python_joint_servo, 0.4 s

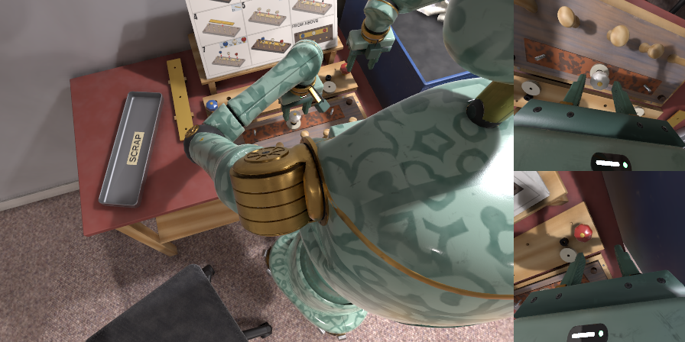R joints 102 21 -129 87 -97 63 -130, 496 -140 91, 1 0 -100, -10 -99 0, 54. L joints 47 23 -62 109 99 -136 -52, 385 88 86, -1 1 -100, -15 99 1, 48. Torso joints 369. Base. Camera -84 284 865, 38 -6 -92, -22 -98 -3
right.servo_j([1.786, 0.364, -2.258, 1.521, -1.697, 1.091, -2.269])
right.gripper.move(0.054)
left.servo_j([0.816, 0.402, -1.076, 1.900, 1.734, -2.367, -0.914])
left.gripper.move(0.048)
torso.move(0.369)
base.move(0.000, 0.000, 0.000)

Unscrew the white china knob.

left.servo_j([0.752, 0.383, -1.044, 1.869, 1.649, -2.347, -1.006])
